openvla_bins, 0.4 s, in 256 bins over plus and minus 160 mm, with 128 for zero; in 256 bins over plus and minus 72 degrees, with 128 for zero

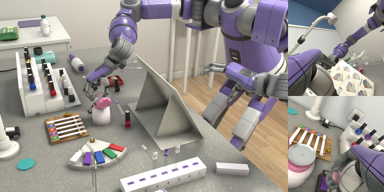R -185 2 1127, -1 88 48, -100 4 -9, 35, tips 15 22 124, 24 71 125, 6 72 125, -10 42 58. L 242 -36 903, -46 39 80, 59 80 -5, 96, tips 15 12 123, 21 -106 124, 4 -106 125, -13 -107 122. Base. Camera 613, 1 -88 -48

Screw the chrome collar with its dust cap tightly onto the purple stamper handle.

128 128 128 128 193 164 52 128 128 128 128 127 128 128 128 128 128 129 127 128 128 128 128 128 128 255 128 128 128 128 128 128 128 128 128 128 128 128 128 128 128
